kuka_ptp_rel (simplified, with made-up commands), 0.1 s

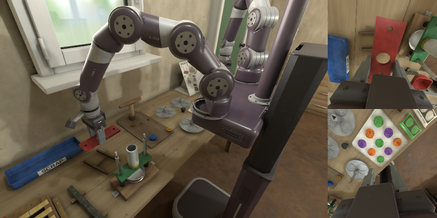R joints 36 4 27 132 0 17 1, 248 -326 273, -1 0 -100, -60 -80 0, 42. L joints 39 40 25 82 1 32 -126, 408 463 191, 2 0 -100, -100 -5 -2, 56. Torso joints 825. Base. Camera -144 662 666, 56 -63 -53, -74 -67 1

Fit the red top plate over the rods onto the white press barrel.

L: PTP_REL {A1 1.28, A2 -4.66, A3 1.23, A4 4.63, A5 0.25, A6 -1.17, A7 -2.13}
L: GRIP(45.4)
